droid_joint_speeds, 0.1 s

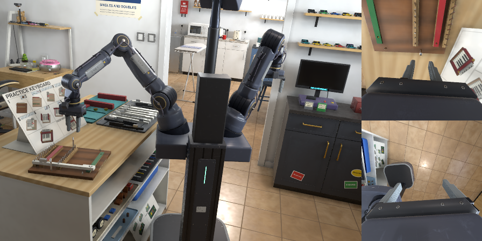R joints 32 -9 2 104 -18 75 -27, 285 -426 1108, 0 0 -100, 0 -100 0, 110. L joints 66 25 -62 93 38 61 32, -79 621 957, 0 1 -100, 19 98 1, 35. Torso joints 537. Base. Camera -1444 238 1544, 93 -8 -35, -6 -100 8

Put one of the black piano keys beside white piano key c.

[0.00, 0.00, 0.00, 0.00, 0.00, 0.00, 0.00, 0.00, -1.22, -0.45, -0.33, 0.60, -0.51, -0.49, 0.75, 0.68, 0.000, 0.000, 0.000, 0.00]
